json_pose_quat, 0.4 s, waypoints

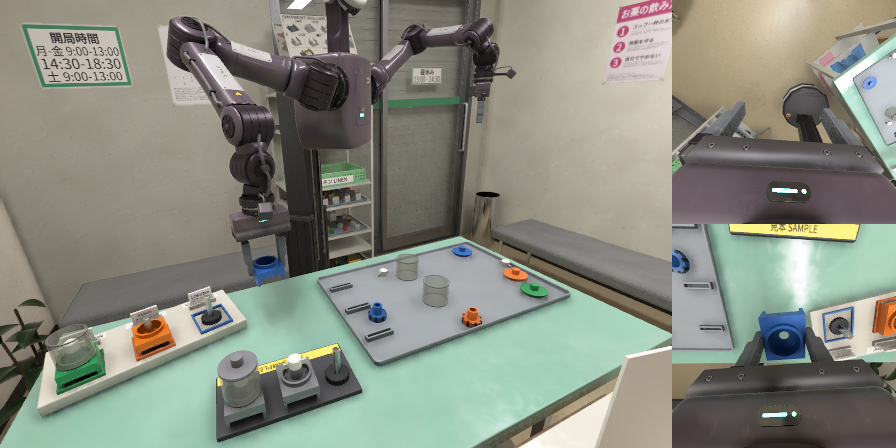R 85 -556 139, 1 0 -100, -65 -76 0, 57. L 483 284 377, 0 0 -100, 0 -100 0, 110. Base. Camera 465 -1060 452, -37 86 -35, 93 38 -5
{"right": {"position": [0.085, -0.556, 0.139], "rotation": [0.001, 0.939, -0.344, 0.004], "gripper": 0.057}, "left": {"position": [0.483, 0.284, 0.377], "rotation": [0.001, -1.000, 0.000, 0.001], "gripper": 0.110}, "base": [0.000, 0.000, 0.000]}

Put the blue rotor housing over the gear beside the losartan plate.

{"right": {"position": [-0.013, -0.618, 0.130], "rotation": [0.004, 0.963, -0.268, 0.001], "gripper": 0.048}, "left": {"position": [0.483, 0.284, 0.376], "rotation": [0.001, -1.000, 0.000, 0.000]}}
